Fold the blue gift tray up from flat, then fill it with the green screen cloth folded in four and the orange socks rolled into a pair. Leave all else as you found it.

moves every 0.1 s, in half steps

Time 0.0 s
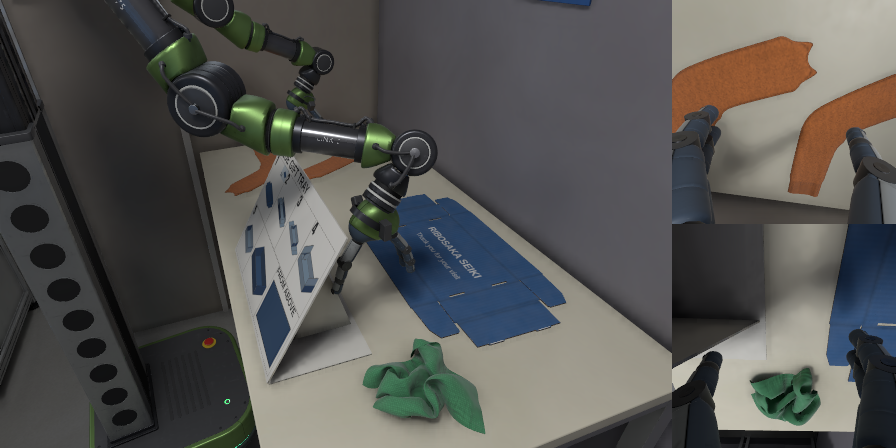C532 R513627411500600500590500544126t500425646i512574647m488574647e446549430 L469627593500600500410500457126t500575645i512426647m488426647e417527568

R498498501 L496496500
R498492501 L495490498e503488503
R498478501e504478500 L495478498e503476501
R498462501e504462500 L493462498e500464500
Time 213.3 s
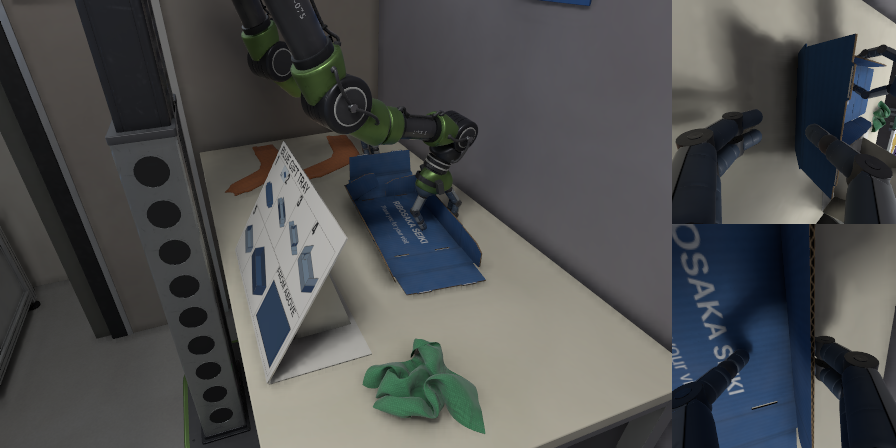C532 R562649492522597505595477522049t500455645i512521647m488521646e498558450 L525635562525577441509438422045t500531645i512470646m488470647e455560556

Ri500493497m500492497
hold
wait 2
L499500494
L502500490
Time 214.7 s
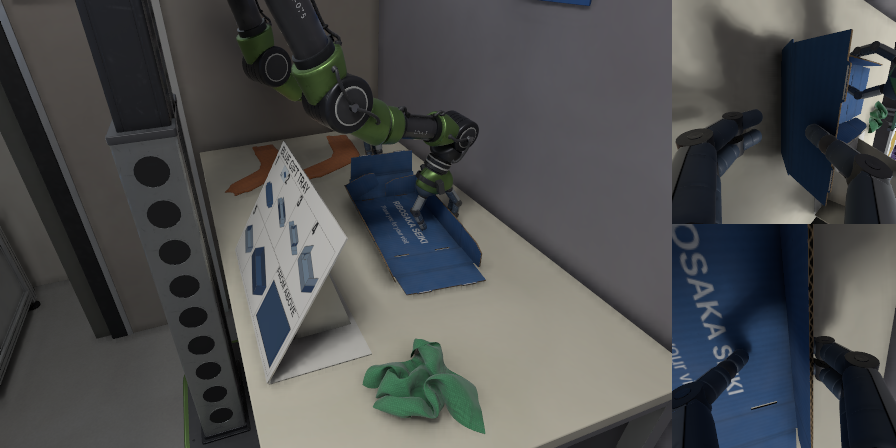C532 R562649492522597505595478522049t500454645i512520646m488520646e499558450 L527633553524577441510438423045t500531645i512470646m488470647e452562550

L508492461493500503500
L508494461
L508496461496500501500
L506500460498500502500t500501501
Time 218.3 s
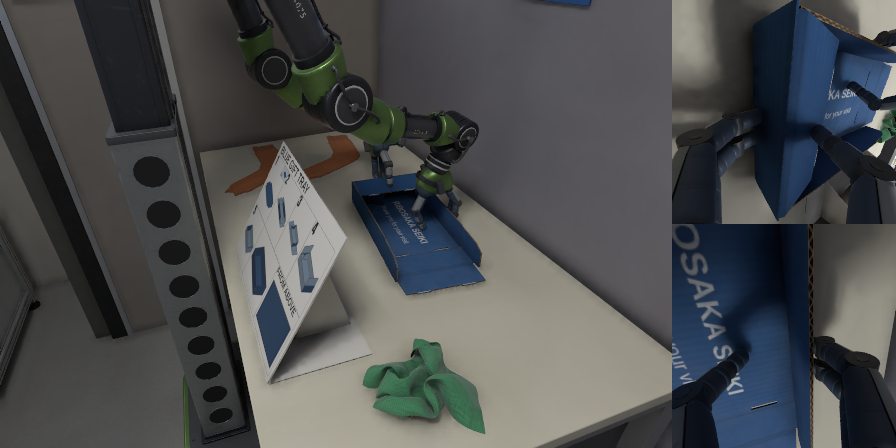C532 R562649492521598505595478522049t500454645i512520646m488520646e499558450 L531643534516582445516443420049t500535645i512470646m488470647e454563546

Lt500491500
Ri500508502m500509502 Lt500491500
Ri500514502m500515502
Rt500499500i500517502m500517502 Lt500492500
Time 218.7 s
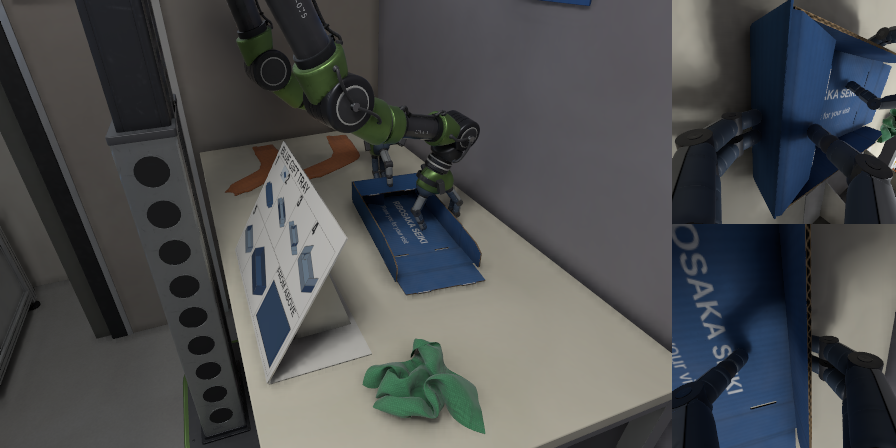C532 R562648492521598505595478522057t500454646i512527647m488528647e499557450 L531643534516582445516443419047t500533646i512469646m488469647e453563545

Ri500505500m500505500
R498504498i500496499m500496499 Lt500492499
Ri500492499m500492499
R498506498
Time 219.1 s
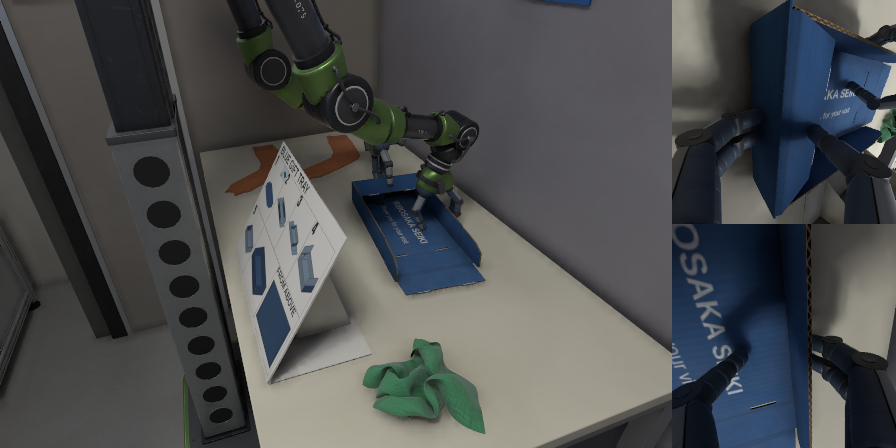C532 R562648492522598505595478522057t500453646i512528647m488528647e499558450 L531643534516582445516443420047t500532646i512469646m488469647e453563545

Lm500501500
Li500501501
R498506500 Lt500492499
Lt500491498
Li500501500
Lm500502500
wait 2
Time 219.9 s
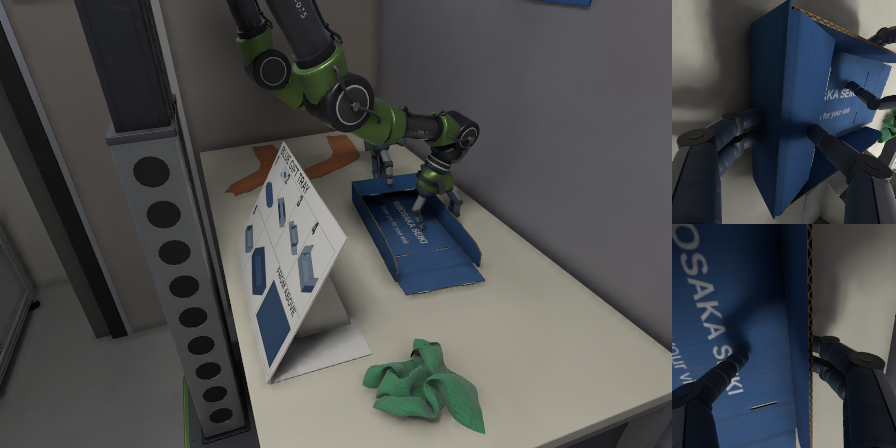C532 R562649492521598505595478522054t500454645i512525646m488525646e499557451 L531643534516582445517443419046t500532646i512469647m488469647e453563545

L498500502500500500500t500493499i500504499m500503499
L497496503498500500500i500506499m500505499
L497494505496500499500
L496496507494500499500
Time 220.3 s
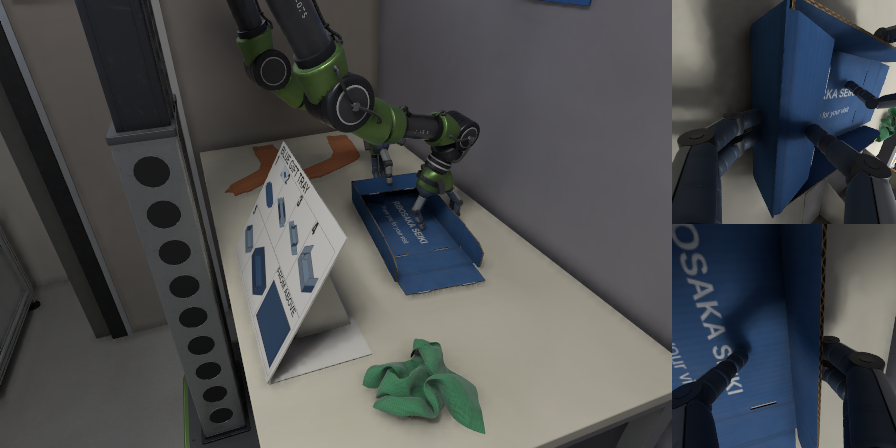C532 R562649492521598505595479522054t500454645i512525646m488525646e499557451 L531642534516581444516442420044t500531646i512470647m488470646e453563545

R498506498 L496500511490500498500
L495504513485500495500
L497508514477500493500i500504499m500503500
L497512514473500492500m500501500
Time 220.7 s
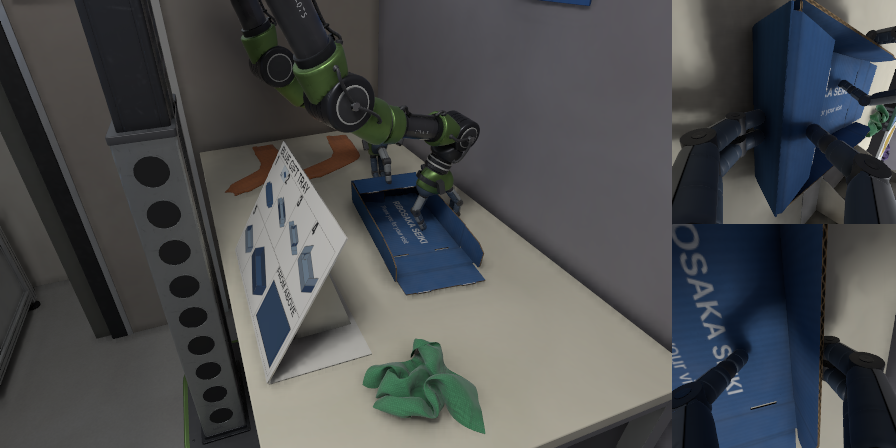C532 R562649492521598505595478522054t500454645i512525646m488525646e499557451 L531643536518576437515435426042t500532646i512473646m488473646e456562548

L499516512473502494500i500501500
L498514510475502495500
L498510508482500496500i500499500m500501499e610430579
L497504503t500490498i500501499e596432567
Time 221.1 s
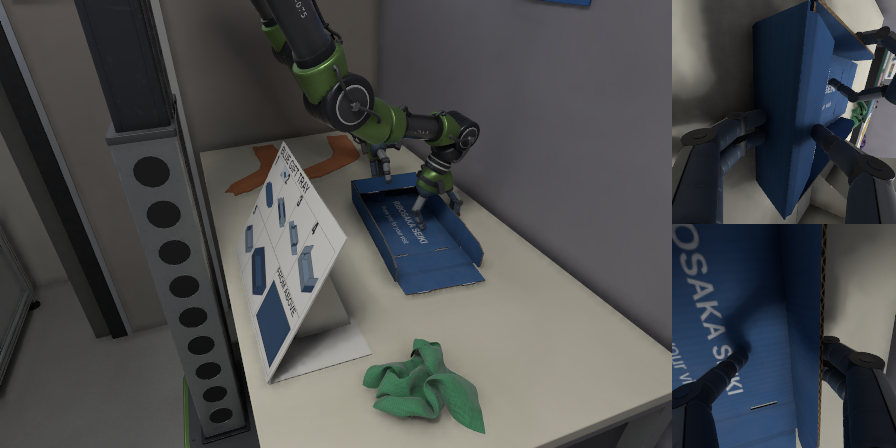C532 R562649492521598505595478522054t500454645i512525646m488525646e499557451 L531644536520566427512425435046t500536646i512473646m488473646e471554559

L495500503m500501500e564450544
L496498501500500500500e537470526
Li500501500e516486512
hold
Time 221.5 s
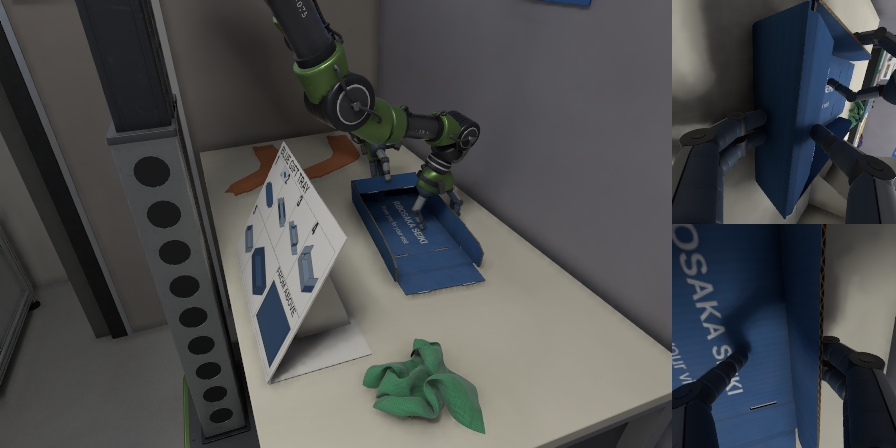C532 R562649492521598505595479522054t500453645i512525646m488525646e499557451 L531644537520565427512424436045t500535646i512474646m488473646e479548564

hold
hold
L501506504506500501500e457536470
L501504506512500502500
L498498508518500504500
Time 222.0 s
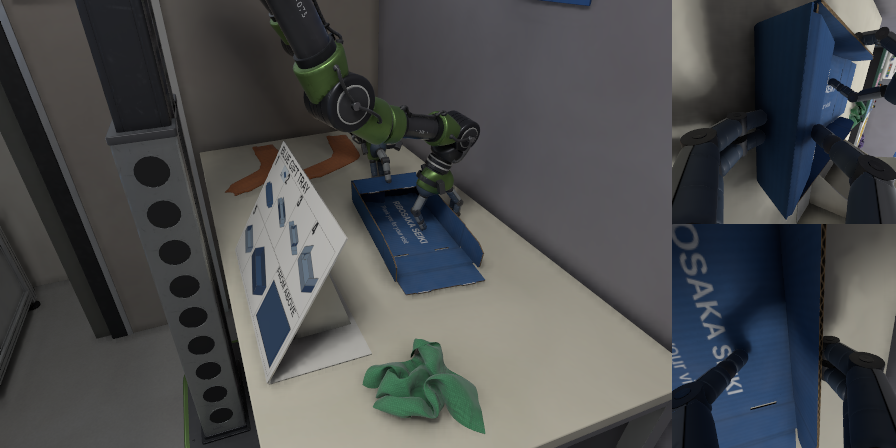C532 R562649492521598505595479522054t500453645i512525646m488525646e499557450 L531645537519566428512425435046t500537646i512474646m488474646e475551562

L496490507523498505500
L496488509525498505500
L496492509520498504500
L496496507
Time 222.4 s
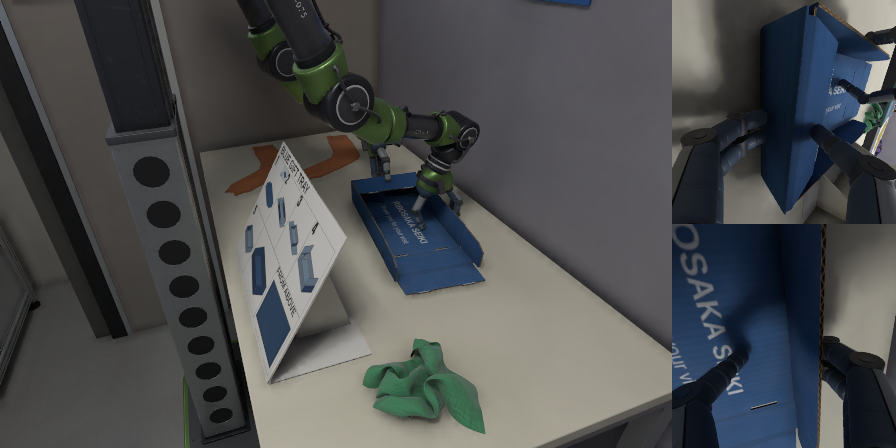C532 R562649492521598505595478522054t500454645i512525646m488525646e499557451 L531643538517575436514434427045t500536646i512475646m488474646e460560552

R498508500 L497500505506498501500
hold
R498506500
L498502502
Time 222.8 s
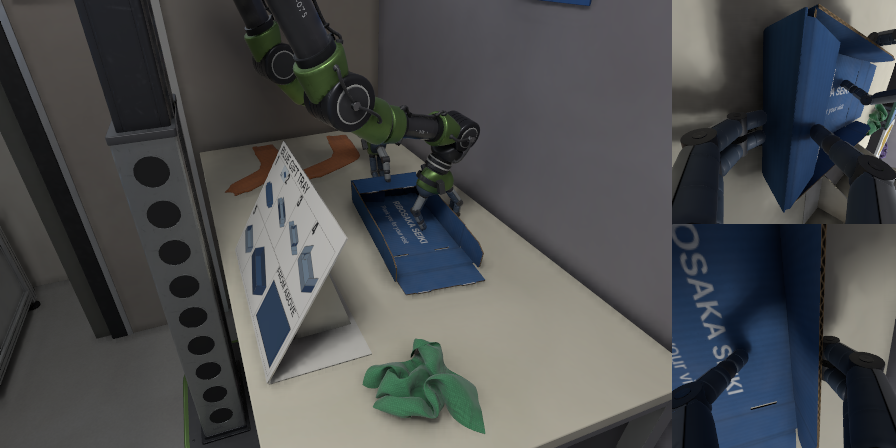C532 R562649492521598505595479522054t500454645i512525646m488525646e500557451 L530643539518576437515435425045t500536646i512475646m488474646e459561551

hold
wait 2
L498500500500500500500
hold
hold
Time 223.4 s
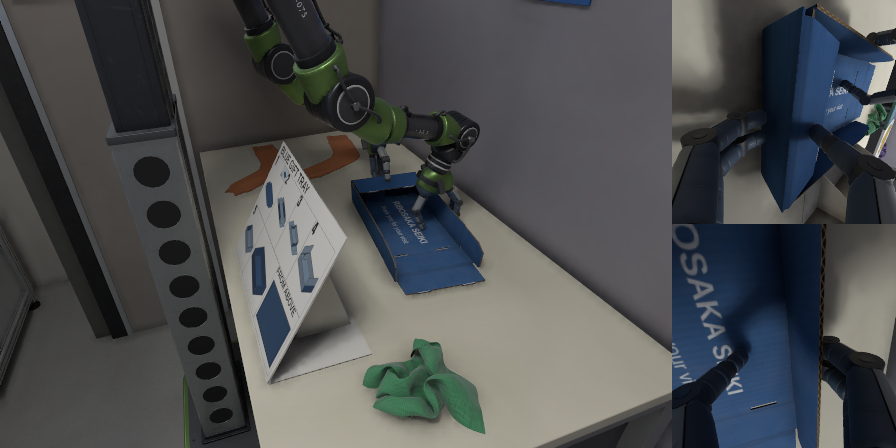C532 R562649492521598505595479522054t500454645i512525646m488525646e499557451 L530643538518576437515435426043t500534646i512475646m488474646e459561551

hold
hold
L500500502502500500500
L500496502504500501500
L499494504508500502500
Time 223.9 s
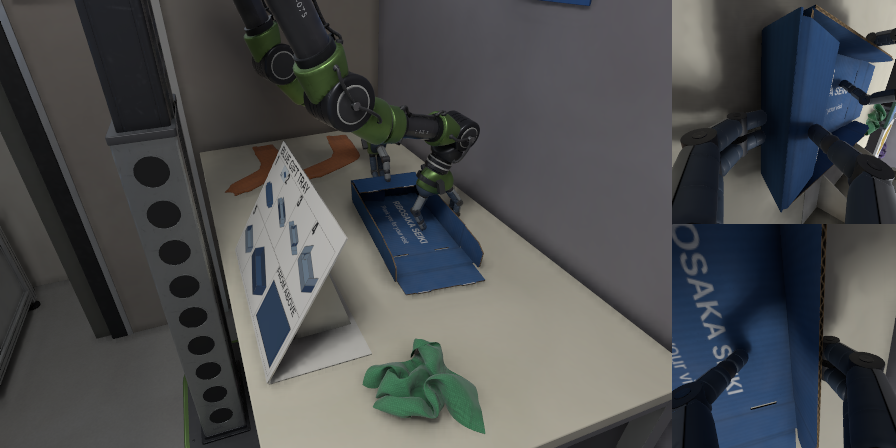C532 R562649492521598505595479522054t500454645i512525646m488525646e499557451 L530642538517576437515435426042t500533645i512475646m488474646e458561550

L497490505512500502500
L496490507514498503500
L496488507514498503500t500497500i500497501m500498500
L497490505512498502500
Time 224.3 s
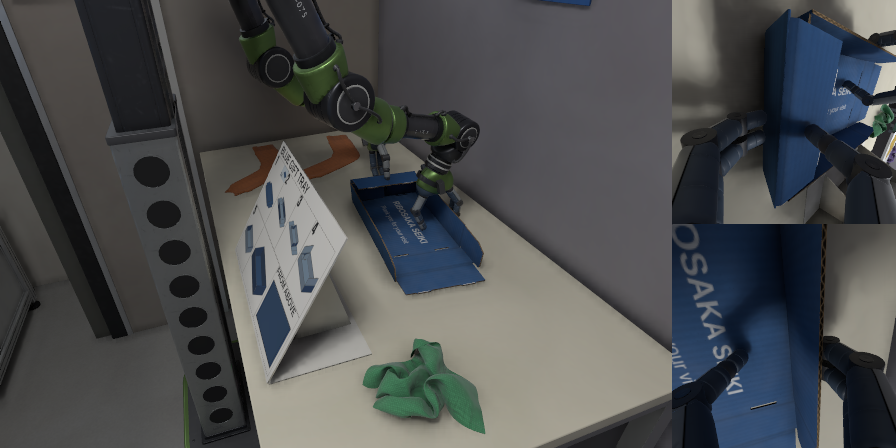C532 R562649492521598505595479522054t500454645i512525646m488525646e499557451 L530641539517580442516440422040t500530645i512474646m488474646e455562548

L499492506510500502500t500499501
L499494504
hold
L500498502t500497500
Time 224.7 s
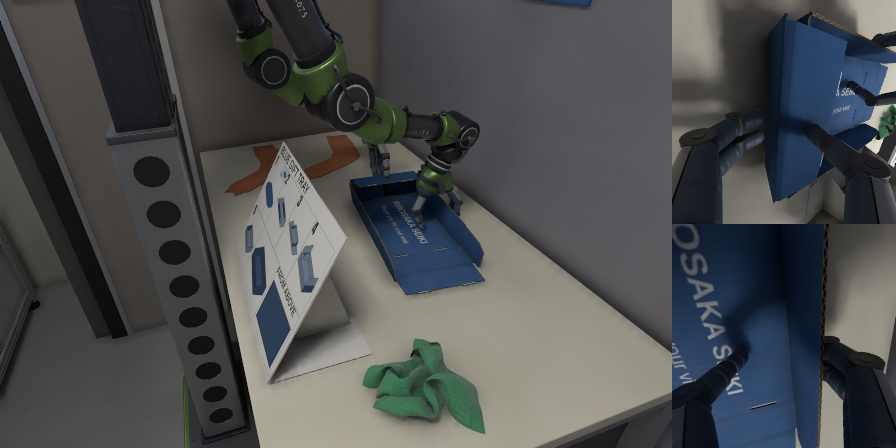C532 R562649492521598505595479522054t500454645i512525646m488525646e499557451 L530640540516582445516443420043t500531646i512472647m488472646e453563547

hold
hold
L501504494506500501500t500497499i500501500
L502508490510500502500t500494499i500504500m500503500
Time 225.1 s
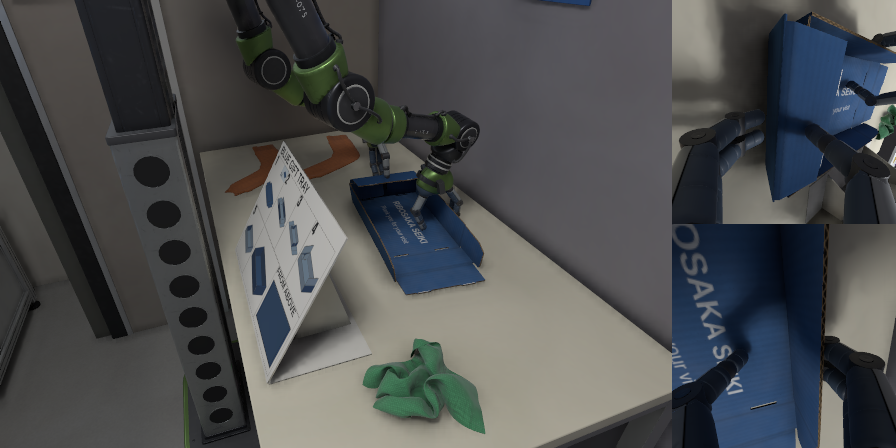C532 R562649492521598505595479522054t500454645i512525646m488525646e499557451 L530640540516582445516443420042t500531646i512472647m488472646e453563547

L502510488512498502500t500490497i500506498m500505499
L502510488514498503500t500487497i500508498m500508499
L501510488512498502500t500493498i500502499m500502499
L502510488510500502500t500497499m500499500
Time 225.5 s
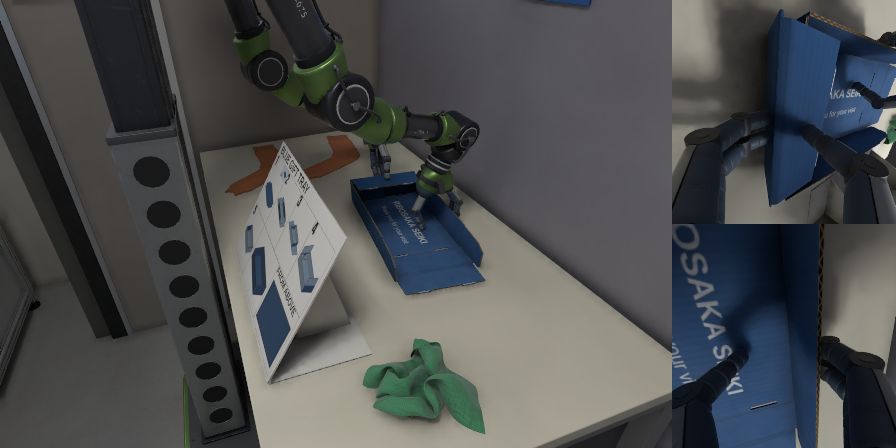C532 R562649492521598505595478522054t500454645i512525646m488525646e499557451 L530640539515585450517448417031t500526644i512478645m488478645e451563545

L502512488510500502500t500498500
L502514488
L501514486510498502500
L501514486510498502500
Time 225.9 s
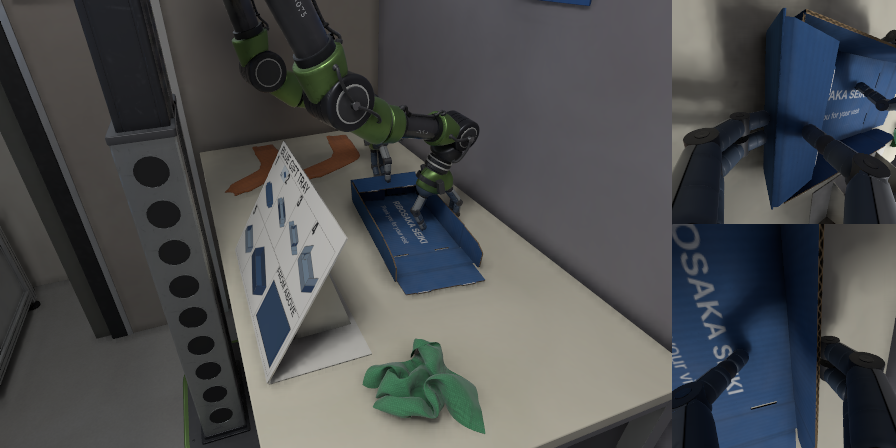C532 R562649492521598505595479522054t500454645i512525646m488525646e500557451 L531641538514587452517450415034t500527644i512477645m488476645e450564544

L501512488
hold
hold
hold
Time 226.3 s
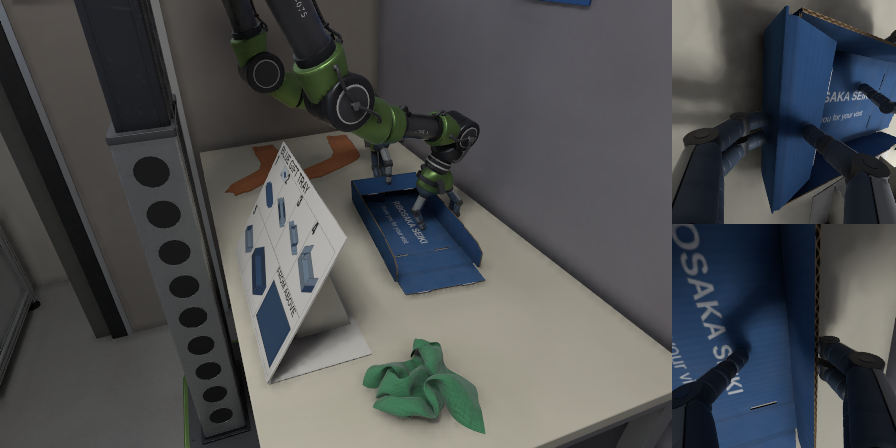C532 R562649492521598505595479522054t500454645i512525646m488525646e500557451 L531642536514588455518453414034t500527644i512477645m488475645e450564543

L500500500500500500500
hold
hold
hold
hold
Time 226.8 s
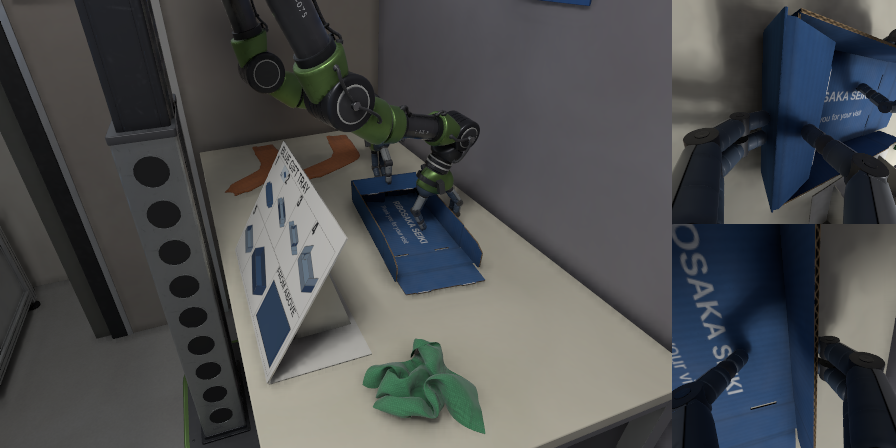C532 R562649492521598505595479522054t500454645i512525646m488525646e500557451 L531641536514588454518452414033t500526644i512477645m488475645e450564543

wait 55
L500504498
L501508496
L501510494
L502512492
L502516492
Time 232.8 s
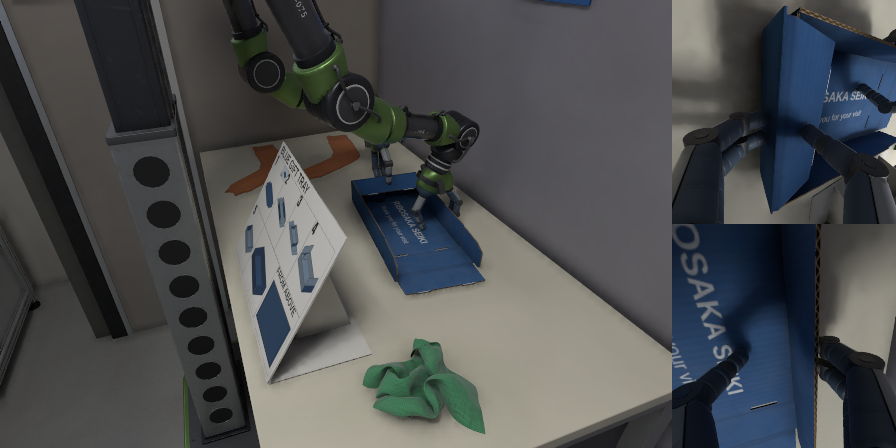C532 R562649492521598505595478522054t500454645i512525646m488525646e500557451 L531642536515588454518452414033t500526644i512477645m488475645e450564543

L500518490
L500522492
L500524492
L500526492
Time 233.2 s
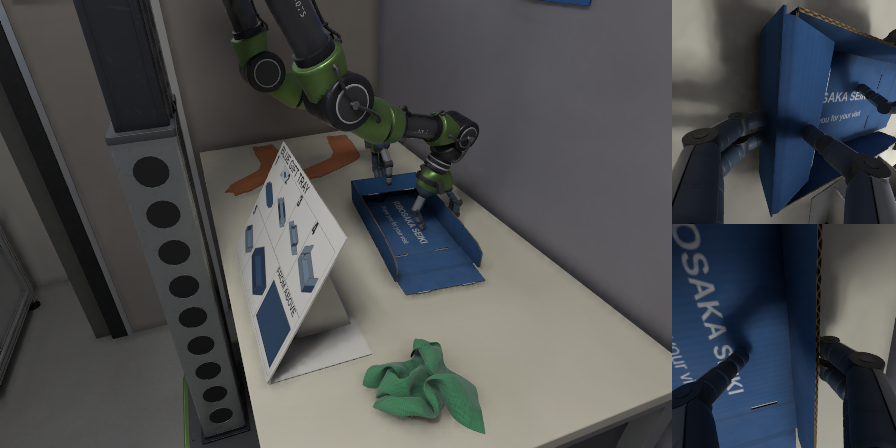C532 R561649492521598504595478522053t500454645i512525646m488525646e500557451 L531642535515587453518451415034t500527643i512476645m488475645e451564543

L500526492
Rt500498500 L500526492
hold
R500508500
